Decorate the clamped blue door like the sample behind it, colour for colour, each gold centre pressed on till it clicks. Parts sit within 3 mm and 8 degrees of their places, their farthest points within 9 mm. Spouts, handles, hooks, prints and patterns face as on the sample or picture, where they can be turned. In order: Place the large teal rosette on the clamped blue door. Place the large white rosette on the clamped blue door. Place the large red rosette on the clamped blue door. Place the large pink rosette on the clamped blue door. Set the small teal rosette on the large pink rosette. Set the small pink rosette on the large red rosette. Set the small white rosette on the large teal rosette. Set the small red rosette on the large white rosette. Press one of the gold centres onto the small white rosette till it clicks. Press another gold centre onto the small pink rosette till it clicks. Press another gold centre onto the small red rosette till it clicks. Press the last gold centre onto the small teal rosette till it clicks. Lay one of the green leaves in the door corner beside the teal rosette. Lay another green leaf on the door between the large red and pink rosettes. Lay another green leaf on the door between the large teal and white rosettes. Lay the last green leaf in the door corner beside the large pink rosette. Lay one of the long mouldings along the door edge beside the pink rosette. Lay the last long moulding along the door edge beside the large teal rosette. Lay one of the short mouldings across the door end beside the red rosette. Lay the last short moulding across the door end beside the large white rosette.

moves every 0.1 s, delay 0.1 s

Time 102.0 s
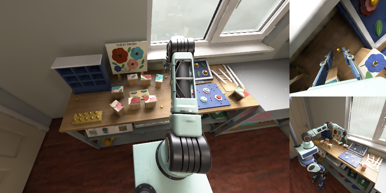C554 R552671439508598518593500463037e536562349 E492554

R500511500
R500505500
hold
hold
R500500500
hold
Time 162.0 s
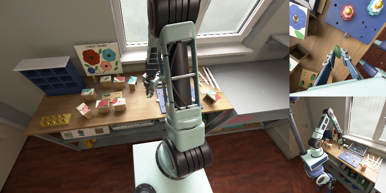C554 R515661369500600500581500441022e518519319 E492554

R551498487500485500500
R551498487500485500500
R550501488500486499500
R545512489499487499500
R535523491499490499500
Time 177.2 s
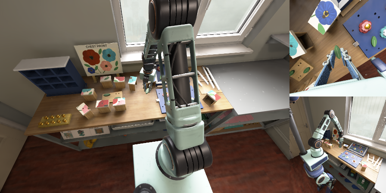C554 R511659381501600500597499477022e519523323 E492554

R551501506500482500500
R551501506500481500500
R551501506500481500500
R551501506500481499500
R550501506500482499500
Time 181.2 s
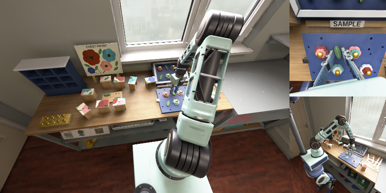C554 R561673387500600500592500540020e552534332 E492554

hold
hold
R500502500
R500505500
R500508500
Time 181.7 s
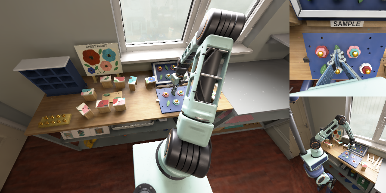C554 R561673387500600500592500540000e552535332 E492554

R500510500
R500514499
R500517498
R500520498
R499523497
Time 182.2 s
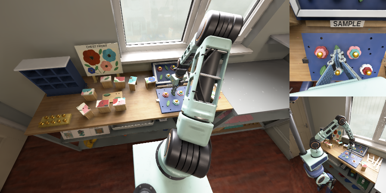C554 R561675388500600501592499540000e553536334 E492554

R499522497
hold
R499518497
R500510499
R500505499
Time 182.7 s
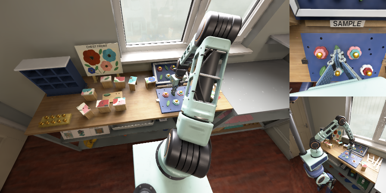C554 R561675388501600501592499540000e553536334 E492554

R500502500
R500500500
hold
hold
R499490500
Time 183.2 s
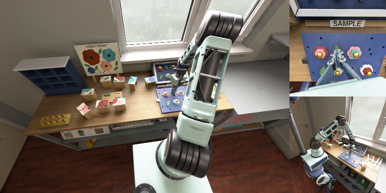C554 R561674387500600500592500540000e552536333 E492554

R497478500
R486468500500496500500
R472466499500492500507
R459472499500489500500
R452481499499487500509
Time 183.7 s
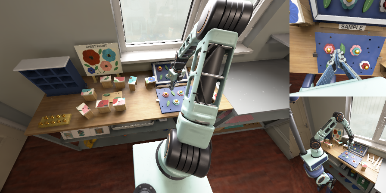C554 R550659387500600500587500549003e546526326 E492554

R448489499499485500500
R447493499500485500503
R446495499500485500500
R447497499500485500503
R447497499500485501500
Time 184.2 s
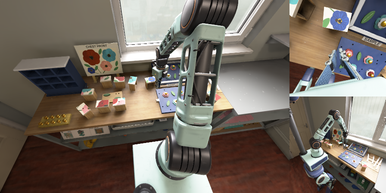C554 R520655386501600500569499572014e534523325 E492554

R447497499499485501504
R446497499500485500500
R446497499500485500503
R447497499500486501500
R447497499500485501503
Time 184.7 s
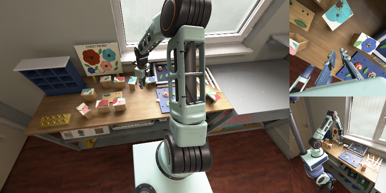C554 R491653385501600500546500589021e522526327 E492554

R447497499500485500500
R446496499500485500503
R447497499500485501500
R447497499500485501504
R447498499500486500500
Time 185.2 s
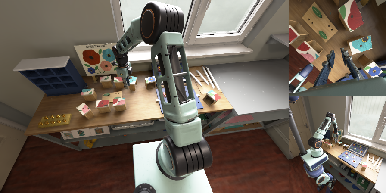C554 R461651385500600499519501598030e509532330 E492554

R446499499501485500503
R447502499501485501500
R448506499500486501503
R449513500500486501500
R452521500501487500500
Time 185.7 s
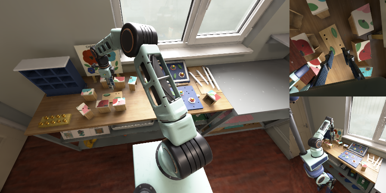C554 R432654384501600499491501600036e492546333 E492554

R463532499501490500500
R475539499500493501500
R488534501501496501500
R496524501
R499512500
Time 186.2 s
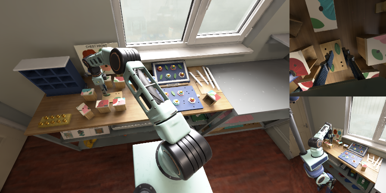C554 R420671384501600500479500598036e482563334 E492554

R500506501500500501500
hold
hold
hold
R501505499
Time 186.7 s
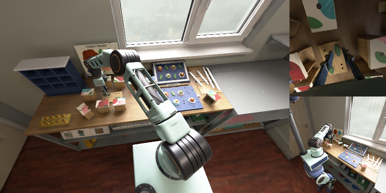C554 R420672384500600500479500598036e482564335 E492554

R501509499
R500511500
R499509500
R500505500
hold
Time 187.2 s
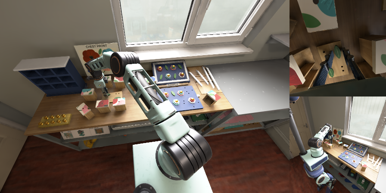C554 R420677383500600500479500598036e481566335 E492554

hold
R500501500500501500478
hold
R500500500500500500500
hold
hold
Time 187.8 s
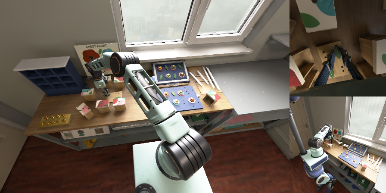C554 R420677384500600500480500598023e481566335 E492554

hold
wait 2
R500489500
R503477500500501500500
R516471498500506500500
R532473496500511500500
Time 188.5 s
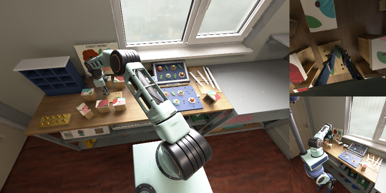C554 R423669383500600500484500599023e484559334 E492554

R545481495499515500500
R551491494499517500500
R553498493499518499500
R554498493499518499500
R553498493499518500500e529477496
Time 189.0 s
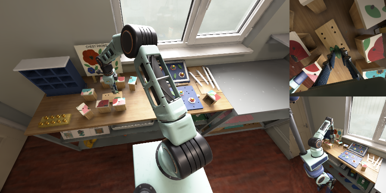C554 R448663380500600500512500599022e500539332 E492554

R554499494500518499500
R554499494500518499500
R553498494499518500500
R554498494499519500500
R553498494499518499500
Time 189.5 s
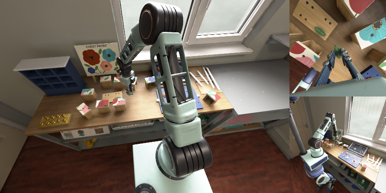C554 R477662377499600500546500589022e515528328 E492554

R553499494499518499500
R553499494500518500500
R554499494500518500500
R554498493500519499500
R554498494499519499500
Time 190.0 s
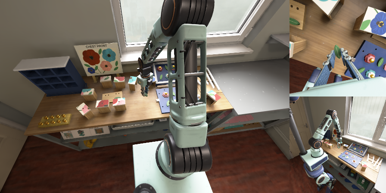C554 R507662374499600500574500567022e527521323 E492554

R553498494499518499500
R554499494500518500500
R554499494500518500500
R554498493500518499500
R553498494500518499500
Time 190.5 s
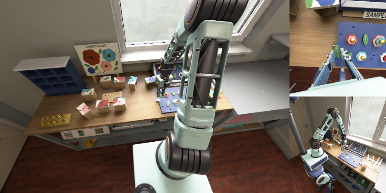C554 R537661370500600500593501537022e540519319 E492554

R553498494500518499500
R554499494500518500500
R554500494500518500500
R553502493500518499500
R547512494500516499500
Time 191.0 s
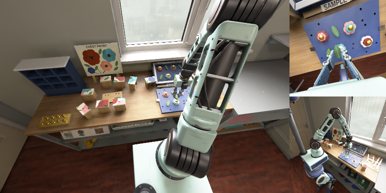C554 R566660367500600500600500503022e552520317 E492554

R538522496500513500500
R523524498500508500500
R507521499
R499513500
R499506500
